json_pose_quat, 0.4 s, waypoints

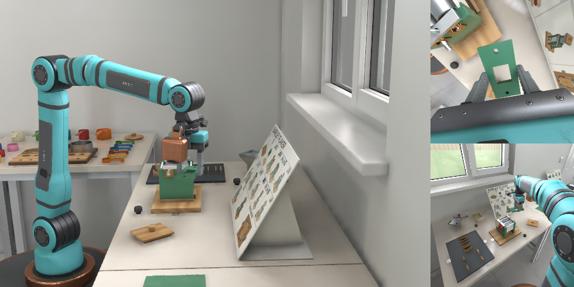R 652 -171 147, 0 2 -100, 100 -5 0, 55. Camera 1094 -1551 586, -25 94 -24, 97 25 -2
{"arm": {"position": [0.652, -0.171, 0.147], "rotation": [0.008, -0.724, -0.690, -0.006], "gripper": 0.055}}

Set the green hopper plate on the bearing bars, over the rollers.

{"arm": {"position": [0.576, -0.050, 0.188], "rotation": [0.005, -0.633, -0.774, -0.004], "gripper": 0.045}}
